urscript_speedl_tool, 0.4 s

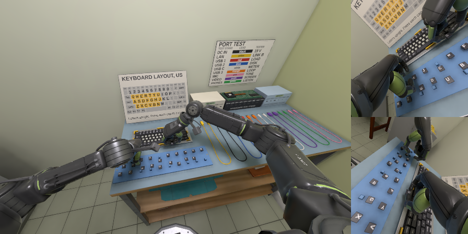R -17 487 370, 1 100 0, -99 1 -17, 4, tips 18 33 107, 18 59 108, 7 45 63, -10 42 56, -22 41 51. L -163 482 291, 1 100 -1, 19 -1 -98, 11, tips 17 -28 106, 18 -65 108, 6 -43 74, -10 -40 66, -22 -39 60. Base. Camera 515, 0 64 77, 100 0 0

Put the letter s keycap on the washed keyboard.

speedl(in_tool([-0.129, 0.226, 0.010, -0.01, 0.00, -0.05]), a=5) # right
rq_move(255) # right
set_thumb([0.000, 0.000, 0.000]) # right
set_index([0.000, 0.000, 0.000]) # right
set_middle([0.000, 0.000, 0.000]) # right
set_ring([0.000, 0.000, 0.000]) # right
set_little([0.000, 0.000, 0.000]) # right
speedl(in_tool([-0.001, 0.000, 0.000, 0.00, 0.00, 0.00]), a=5) # left
rq_move(225) # left
set_thumb([0.000, 0.000, 0.000]) # left
set_index([0.000, 0.000, 0.000]) # left
set_middle([0.000, 0.000, 0.000]) # left
set_ring([0.000, 0.000, 0.000]) # left
set_little([0.000, 0.000, 0.000]) # left
set_base([0.000, 0.000, 0.000])
